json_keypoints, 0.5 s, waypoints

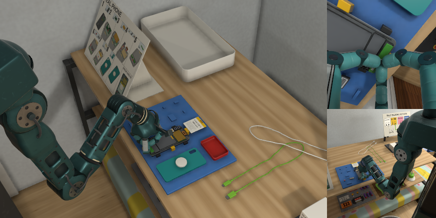R 411 -96 29, 0 0 -100, -85 53 0, 5, tips 0 -11 136, 9 5 137, -9 5 137. Base. Camera -262 -603 1041, 60 38 -70, 49 -87 -5
{"arm": {"points": [410.7, -96.5, 148.6, 421.2, -102.7, 28.6, 400.1, -89.6, 28.6], "thumb": [0.0, -11.1, 136.1], "index": [9.3, 5.4, 136.5], "middle": [-8.9, 5.1, 136.6]}, "base": [0.0, 0.0, 0.000]}

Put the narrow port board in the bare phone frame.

{"arm": {"points": [410.8, -95.9, 143.8, 419.1, -100.7, 23.8, 402.1, -90.2, 23.8], "thumb": [0.0, -9.2, 134.5], "index": [7.4, 3.9, 135.0], "middle": [-6.9, 3.6, 135.1]}}
